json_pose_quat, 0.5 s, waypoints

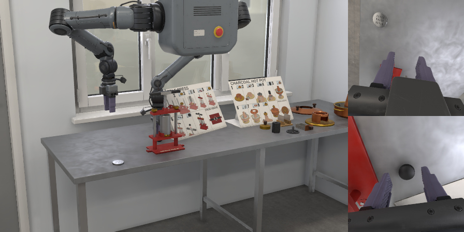R 438 -26 804, 0 0 -100, 100 2 0, 56. L 331 288 1006, 0 0 -100, 99 11 0, 42. Base. Camera -1715 1017 1529, 86 -45 -25, -47 -88 0
{"right": {"position": [0.438, -0.026, 0.804], "rotation": [0.000, 0.701, 0.713, -0.001], "gripper": 0.056}, "left": {"position": [0.331, 0.288, 1.006], "rotation": [0.001, 0.669, 0.743, 0.000], "gripper": 0.042}, "base": [0.000, 0.000, 0.000]}

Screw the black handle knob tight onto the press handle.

{"right": {"position": [0.439, -0.028, 0.779]}, "left": {"position": [0.331, 0.289, 1.007]}}
